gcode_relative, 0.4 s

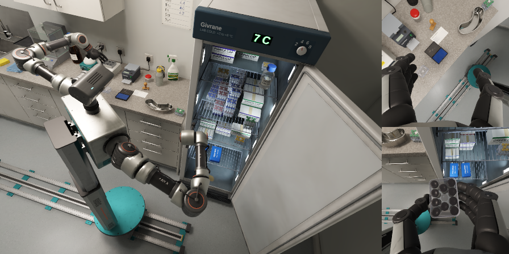R 499 -246 225, 48 39 -79, 62 -78 -1, 51, tips 0 -37 145, 23 30 147, 0 32 147, -23 32 146. L 341 587 357, 47 -15 -87, -31 -95 0, 118, tips 0 68 145, 23 -67 147, 0 -67 146, -23 -67 146. Base. Camera -94 -831 1242, 48 48 -74, 77 -63 9

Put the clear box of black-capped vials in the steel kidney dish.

T1 G91 G1 X0.0 Y0.0 Z0.0 A0.0 B0.0 C0.0 S36.7
T2 G91 G1 X0.0 Y0.0 Z0.0 A0.0 B0.0 C0.0 S117.8
M100 (base) -48.9 71.6 10.3
